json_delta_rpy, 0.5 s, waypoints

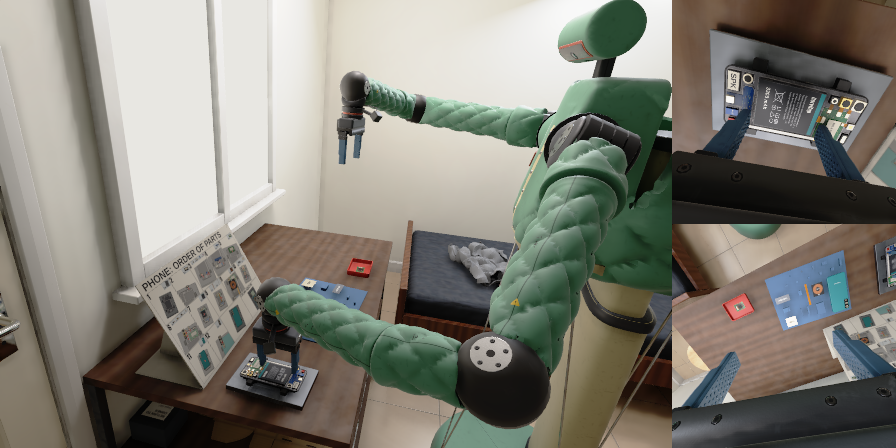R 681 81 504, 0 0 -100, 0 100 0, 110. L 658 528 49, 1 -8 -100, 99 15 0, 76. Camera 262 1160 720, 36 -86 -36, -91 -41 6

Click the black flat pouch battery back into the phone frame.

{"right": {"position": {"x": -0.1, "y": -0.1, "z": 0.1}}, "left": {"position": {"x": -2.0, "y": 16.5, "z": 0.3}, "rotation": {"roll": 4.3, "pitch": 0.7, "yaw": 0.0}}}
